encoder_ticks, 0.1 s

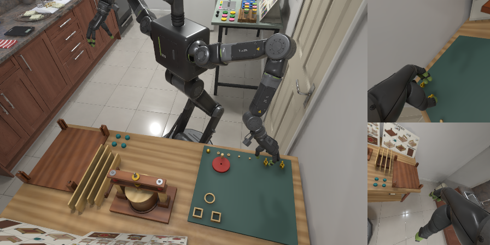R joints 40 114 -3 138 107 -72 44, 271 -317 437, 0 0 -100, 100 0 0, 96, tips 15 -12 123, 21 106 124, 4 106 125, -13 107 122, -28 104 102. L joints 35 122 -95 118 42 -50 141, 56 658 125, 3 0 -100, 30 -95 0, 44, tips 15 -17 125, 24 -76 126, 7 -77 126, -10 -40 66, -22 -39 60. Torso joints 373. Base. Camera 696 861 1042, -42 -52 -74, -74 67 -4
2503,3348,2012,3622,3263,1228,2553,96,15,-12,123,21,106,124,4,106,125,-13,107,122,-28,104,102,2447,3434,963,3389,2532,1484,3653,44,15,-17,125,24,-76,126,7,-77,126,-10,-40,66,-22,-39,60,373,0,0,2048

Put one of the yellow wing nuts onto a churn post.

2502,3349,2013,3622,3263,1228,2554,96,15,-12,123,21,106,124,4,106,125,-13,107,122,-28,104,102,2448,3418,886,3307,2563,1540,3681,44,15,-18,125,24,-76,126,7,-77,126,-10,-40,66,-21,-39,59,373,0,0,2048
